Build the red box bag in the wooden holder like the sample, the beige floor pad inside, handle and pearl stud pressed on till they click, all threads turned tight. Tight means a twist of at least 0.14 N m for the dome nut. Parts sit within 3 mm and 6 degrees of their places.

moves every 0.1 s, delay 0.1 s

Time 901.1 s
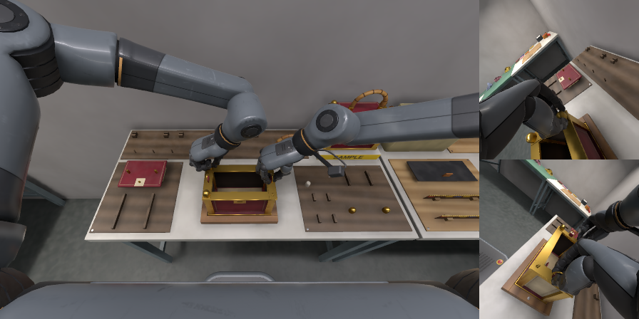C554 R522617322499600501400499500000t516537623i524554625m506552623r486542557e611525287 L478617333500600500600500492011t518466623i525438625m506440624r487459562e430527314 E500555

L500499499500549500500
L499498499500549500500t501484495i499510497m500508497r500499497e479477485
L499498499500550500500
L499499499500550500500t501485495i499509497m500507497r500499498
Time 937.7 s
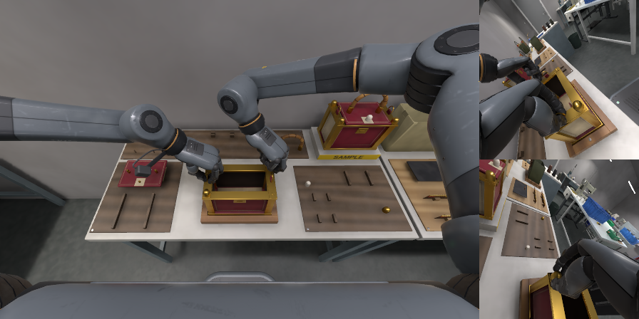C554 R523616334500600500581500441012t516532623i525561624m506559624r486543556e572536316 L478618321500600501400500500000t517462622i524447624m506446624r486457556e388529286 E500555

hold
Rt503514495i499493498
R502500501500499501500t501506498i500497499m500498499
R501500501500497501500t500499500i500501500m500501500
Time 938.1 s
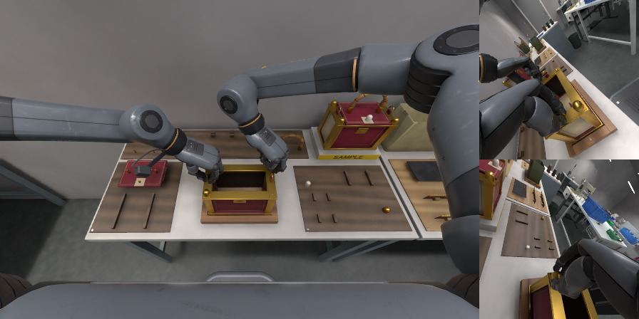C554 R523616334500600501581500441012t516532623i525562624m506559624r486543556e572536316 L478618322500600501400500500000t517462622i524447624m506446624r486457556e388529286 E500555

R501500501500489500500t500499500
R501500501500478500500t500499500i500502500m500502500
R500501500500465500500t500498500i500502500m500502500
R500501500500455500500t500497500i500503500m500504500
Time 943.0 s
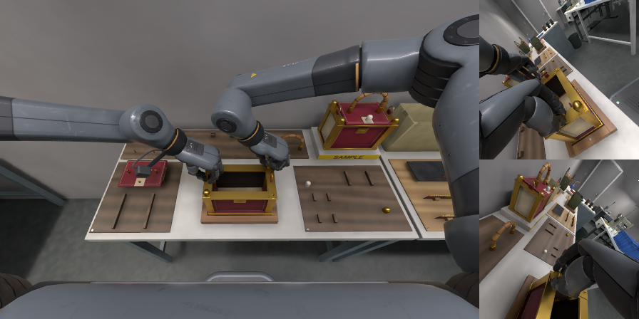C554 R522616334500600501598500480011t517533623i525561624m506561624r486543557e572533316 L478618321500600501400500500000t516462622i524447624m506446624r486457556e388529285 E500555

R502500501500527500500
R502500501500513500500 Lt509462479m500519489
hold
Rt502518494
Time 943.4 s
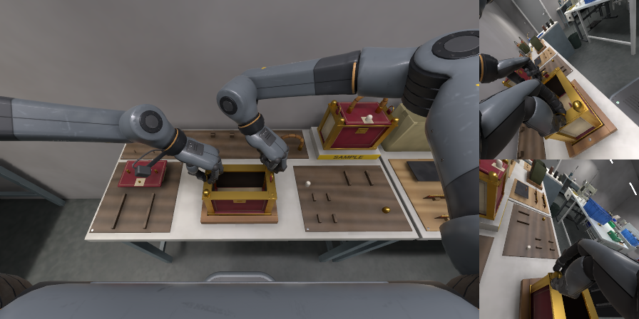C554 R523616334501600501582500442011t516533623i525561624m506561624r486543557e573537316 L478618321500600501400500500000t516462622i524447624m506446624r486457556e388529285 E500555

R502500501500500501500i499492497m500492496
Rt502519493
hold
R501499500t501511497i500495499m500496498
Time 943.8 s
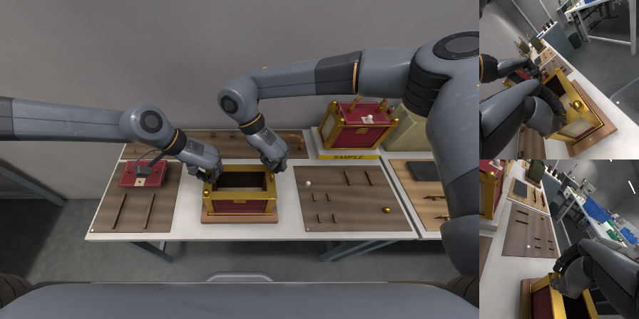C554 R523616334500600501581500442011t516533623i525561624m506560624r486543557e573537316 L478618321500600501400500500000t517462622i524447624m506447624r486457556e388529285 E500555

R501499500500499500500t500501500i500499500m500499500
R500499500500493501500t500499500i500501500m500501500
R500500500500482501500t500499500i500502500m500502500
R500500500500470500500t500499500i500502500m500502500
R500501500500459500500t500498500i500502500m500503500
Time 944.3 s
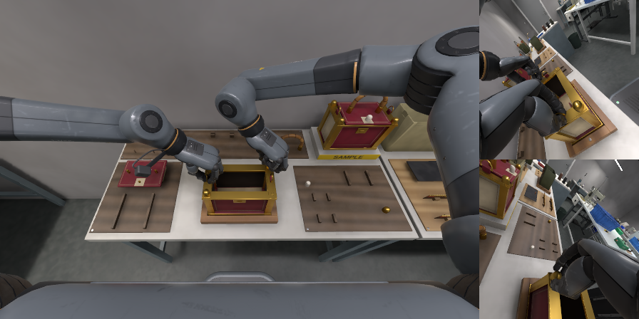C554 R522616334500600501590501457016t516531623i525563624m506562624r486543557e573536316 L478618322500600501400500500000t517462623i524447624m506447624r486457556e388529286 E500555

R500500500500452500500t500497500i500502500m500503500
R501499501500450500500
R501498501500450500500i500501500m500502500r500499504e509476492
R501497500500451500500t501499500i500501500r500499505
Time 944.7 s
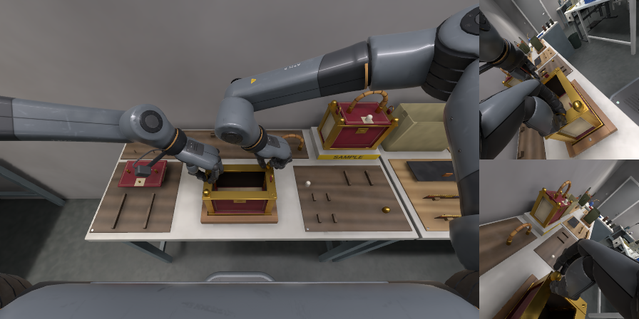C554 R523616334499600501597500526021t516528623i525565624m506565624r486542557e573529315 L478618322500600501400500500000t517462623i524447624m506447624r486457556e388529286 E500555

R501495500500451500500t501499500i500502500r500499505
R501494500500450500500r500499505
R501496500500450500500r500499505
R501498500500450500500m500501500
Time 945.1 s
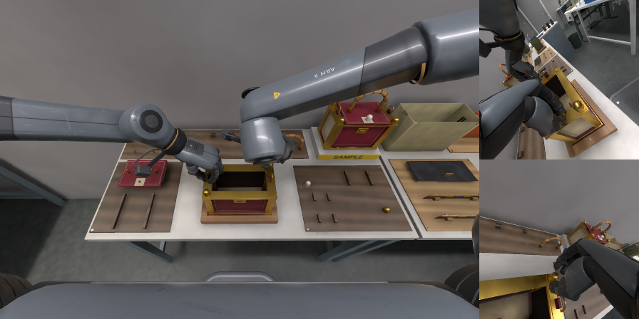C554 R523613334500600501553499585024t517527623i525567624m506566624r487541564e582519309 L478618322500600501400500500000t517462623i524447624m506447624r486457556e388529286 E500555

R501500501500450500500e538488471
R502500501500450500500r500500501
R502501501500452500500
R501502501499455500500e521493476
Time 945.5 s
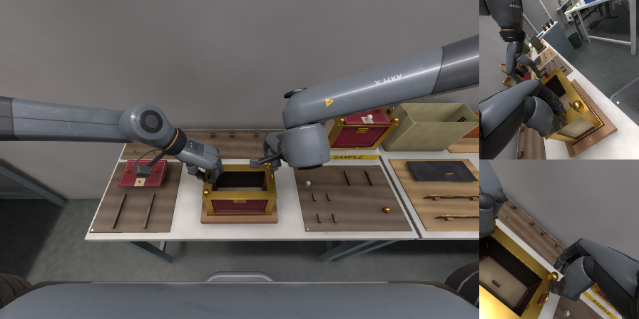C554 R523613333500600501481499598024t517527623i525567624m506567624r487540566e598515297 L478618322500600501400500500000t517462623i524447624m506447624r486457556e388529286 E500555

R501503501499459500500
R501503503500469501500
R501505503500479501500
R501507502499483501500
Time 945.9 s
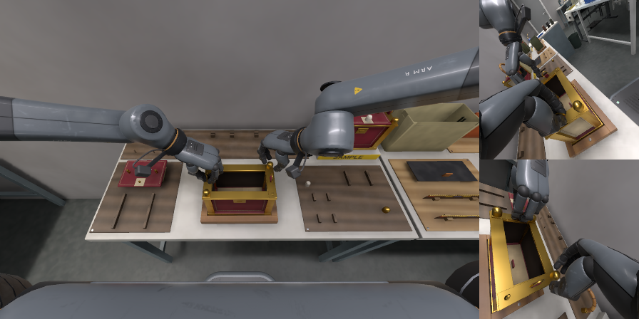C554 R523614333500600502433499574024t517527623i525567624m506567624r487540567e603511290 L478618322500600501400500500000t517463623i524447624m506447624r486457556e388529286 E500555

R500505503499487501500
R501502505500494500500
hold
R500501500500500500500
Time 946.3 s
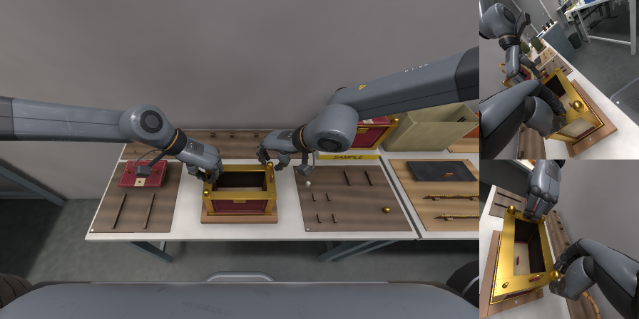C554 R523616334500600501423499563024t517527623i525567624m506567624r487540567e601509291 L478618322500600501400500500000t517463623i524447624m506447624r486457556e388529286 E500555

R500501500
hold
hold
R499501501t500504500i500496500m500496500e504505500
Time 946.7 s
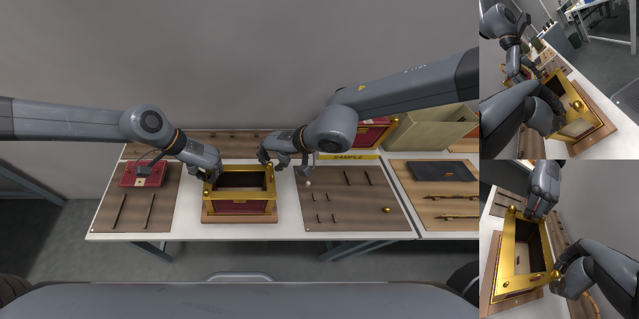C554 R523616333500600501423499563024t517527623i525567624m506567624r487540567e601509291 L478618322500600501400500500000t517463623i524447624m506447624r486457556e388529286 E500555

R499501501499501500500e505507500
R499501500t500504500i500496500e504505499
R500501500500502500500t500503500m500496500e503504499
Rt500502499m500499500e504505499
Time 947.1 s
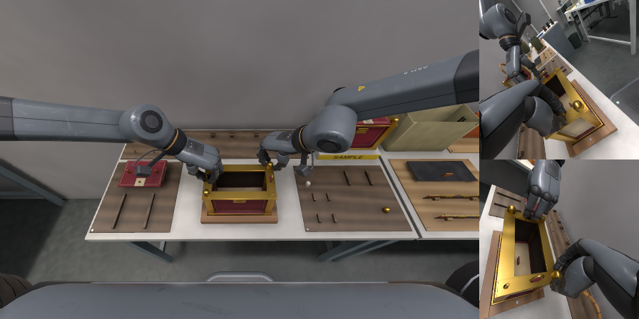C554 R523616333500600500423500564017t517531623i525564625m506564624r487540567e602511291 L478618322500600501400500500000t517462623i524447624m506447624r486457556e388529286 E500555

R500500501500503500500t501514496i499492498m500494498r500500498e505506499
R500501500499510500500t503525490i499486495m500489495r500500497e505508499
R500500500499518500500t504528487i499484494m500487493
R499500500500528499500t504527488i499484494m500486494r500500497e500508505
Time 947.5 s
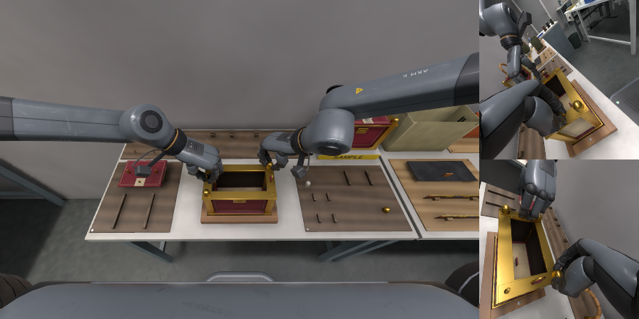C554 R523616333500600500431500572010t516535622i525562624m506561624r487540564e604513291 L478618322500600501400500500000t517463623i524447624m506447624r486457556e388529286 E500555

R499500501501538499500t504525489m500487494r500500497
R499499502501544500500t504524490r500500497
R500499502500548500500t504522491i499486495m500489495r500500497e475508527
R500499502500550500500t503519493i499487496m500491496
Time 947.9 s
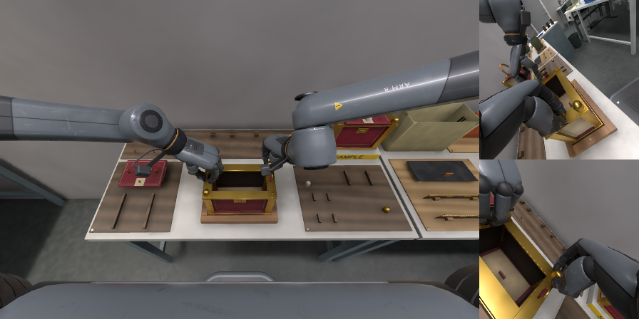C554 R523616333500600501481499598010t517535622i525562624m506561623r487540561e602518295 L478618322500600501400500500000t517462623i524447624m506447624r486457556e388529286 E500555

R500499502501551499500t503518493i499488496r500501497
R501499502501551499500t502517494i499489496m500493497
R501499502500550500500t502516494
R501499502500550500500t502515495i499490497m500494498r500501499e470515518
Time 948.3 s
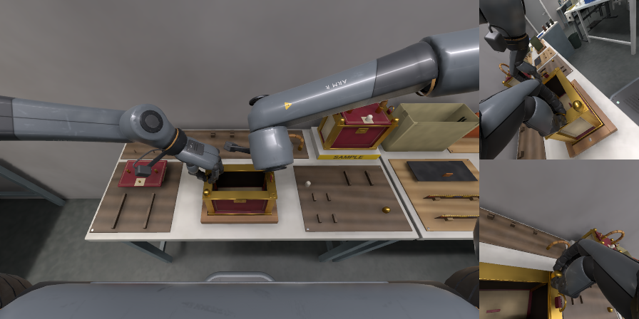C554 R522616333500600501553499585011t517534623i525562624m506560624r487541558e587523308 L478618321500600501400500500000t517462623i524447624m506447624r486457556e388529286 E500555

R502499502500551499500i499491497
R502499502500551499500r500501499
R502499501499550500500t502515495i499492497m500495497e481513508
R502499501499550500500e484504505
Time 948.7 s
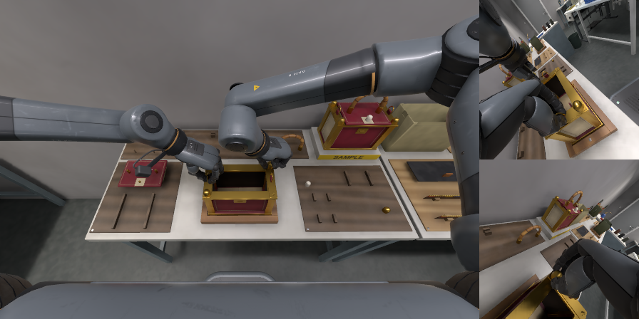C554 R522616334500600501597500526011t517534623i525562624m506560624r486542557e576531314 L478618321500600501400500500000t517462623i524447624m506447624r486457556e388529286 E500555

R502499502500551499500e491504503
R502499501500547500500t502516495
R503499501500539500500t503517494i499490497m500494497
R503499501499527500500t503518494m500493497
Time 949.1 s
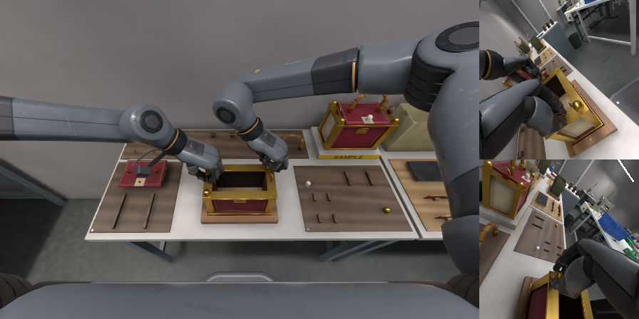C554 R522616334500600501591501458011t517534623i525562624m506560624r486543556e572535316 L478618321500600501400500500000t517462623i524447624m506447624r486457556e388529285 E500555

R502499501499513500500
R502499500500504500500
hold
Rt503517494i499492497m500495497
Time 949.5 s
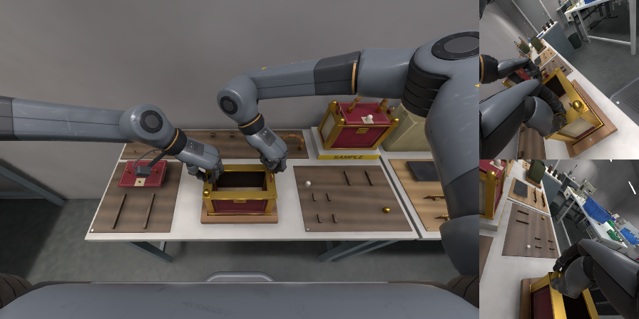C554 R523616334500600501581500442011t517533623i525561624m506560623r486543556e573538316 L478618321500600501400500500000t517462623i524447624m506447624r486457556e388529285 E500555

Rt502509498i500495499m500497499
R502498500500499501500t500501500i500499500m500499500
R502498500500493501500t500499500i500501500m500501500
R501498500499482501500t500499500i500502500m500502500
R500499500500470500500t500499500i500502500m500503500
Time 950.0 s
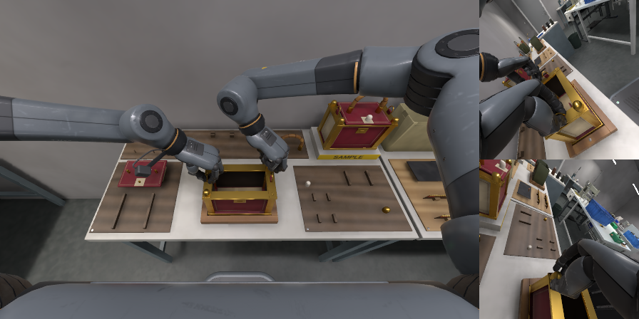C554 R523616334500600501585501448015t516530624i525562625m506561624r486543556e573537316 L478618321500600501400500500000t517463623i524447624m506447624r486457556e388529286 E500555

R500501500500459500500t500499499i500503500m500503500
R500501500500453500500t500498499i500503500m500503500
R501500500500451500500e503479495
R500499500500450500500r500500501
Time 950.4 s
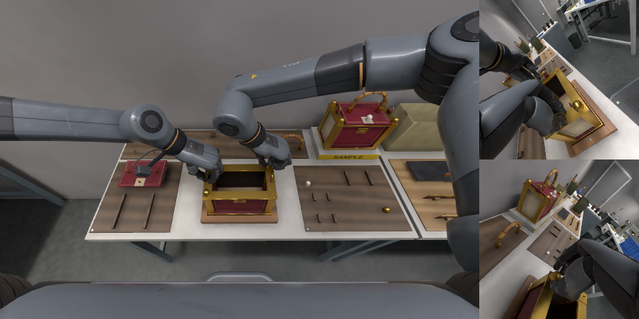C554 R523616334499600501600501507020t517529623i525566625m506564624r486543556e573531315 L478618322500600501400500500000t517462623i524447624m506447624r486457556e388529286 E500555

R501496500500450499500t500499501i500501500m500502501r500499505
R501495500500450500500t500499501r500497506
R501495500500450500500t500499501r500498507
R501496500500450500500m500501500r500499505
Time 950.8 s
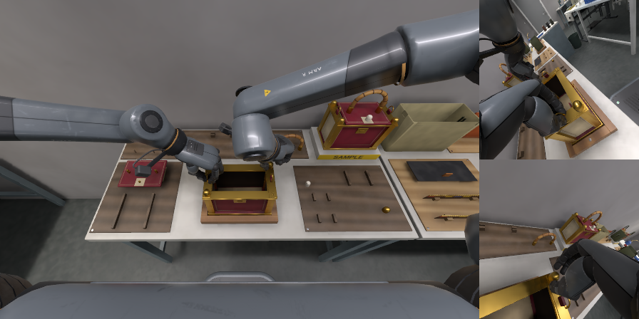C554 R523614334500600501568500574023t516527624i525567625m506566625r487540562e579522311 L478618322500600501400500500000t517462623i524447624m506447624r486457556e388529286 E500555

R501498501500451500500r500500504e534484475
R501500501500451500500
R501500500500450500500
R501500500499452500500
